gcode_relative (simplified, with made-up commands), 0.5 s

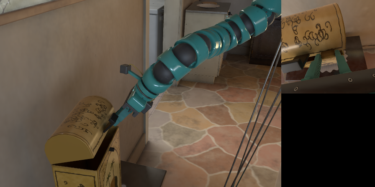R 499 333 373, 65 8 -76, 13 -99 0, 35. Camera 192 1013 824, 29 -85 -45, -95 -32 0

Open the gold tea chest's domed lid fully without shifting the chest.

G91 G1 X46.0 Y6.5 Z59.3 A0.0 B1.2 C0.0 S33.3
